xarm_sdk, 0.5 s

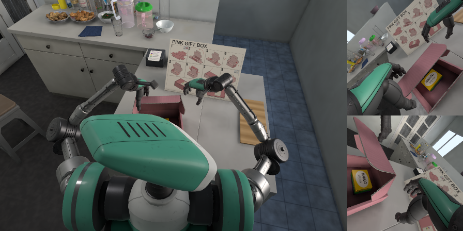R 600 -107 965, 11 10 -99, 70 70 15, 65, tips 15 7 124, 21 86 125, 4 87 125, -12 87 121, -27 90 109. L 507 115 1027, -6 1 -100, -98 18 6, 80, tips 15 1 124, 21 -95 125, 4 -95 125, -13 -95 122, -27 -96 107. Base. Camera -115 -34 1672, 64 1 -76, 5 -100 2
right.set_servo_cartesian([599.7, -107.3, 965.3, 171.4, 0.2, 134.9])
right.set_gripper_position(573)
right.move_thumb(15.0, 6.8, 124.3)
right.move_index(21.1, 86.4, 125.1)
right.move_middle(4.1, 86.6, 125.4)
right.move_ring(-12.4, 87.4, 121.4)
right.move_little(-27.2, 89.5, 109.1)
left.set_servo_cartesian([506.5, 115.1, 1026.5, 176.8, -0.3, -100.4])
left.set_gripper_position(710)
left.move_thumb(15.2, 0.6, 124.3)
left.move_index(20.8, -94.6, 125.5)
left.move_middle(4.1, -94.5, 125.0)
left.move_ring(-12.9, -94.8, 122.0)
left.move_little(-27.4, -95.7, 106.5)
base.move(0.0, 0.0, 0.0)

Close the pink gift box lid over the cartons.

right.set_servo_cartesian([600.0, -107.3, 965.9, 171.3, 0.2, 134.9])
right.move_thumb(14.9, 6.9, 124.3)
right.move_index(20.6, 86.0, 125.1)
right.move_middle(4.1, 86.8, 125.4)
right.move_ring(-12.4, 86.9, 121.4)
right.move_little(-27.1, 89.0, 109.2)
left.set_servo_cartesian([514.8, 37.2, 1032.8, 168.4, 0.5, -87.0])
left.set_gripper_position(707)
left.move_thumb(15.3, 0.5, 124.3)
left.move_index(20.9, -94.1, 125.5)
left.move_middle(4.1, -94.7, 125.0)
left.move_ring(-12.8, -94.9, 122.0)
left.move_little(-27.3, -96.1, 107.2)
